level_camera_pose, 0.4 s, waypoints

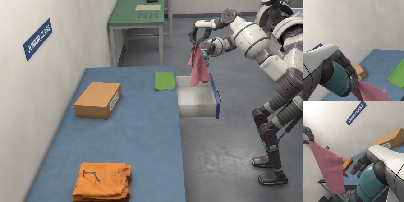R 286 889 1948, 15 23 -96, -97 -17 -19, 46, tips 22 25 153, 30 91 154, 5 91 154. L 225 670 1769, -33 93 16, 83 37 -41, 0, tips 21 -51 151, 29 -68 154, 6 -65 152. Base. Camera 1892, -2 51 86, 100 4 0
R571722737515523404403483481046t500500500i500500500m500500500 L556667692467593516583537459000t500500500i500500500m500500500 B500500500

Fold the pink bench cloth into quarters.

R572719735521506402403487479046 L555660692471593523573537442000t503481492i500515494m500504498
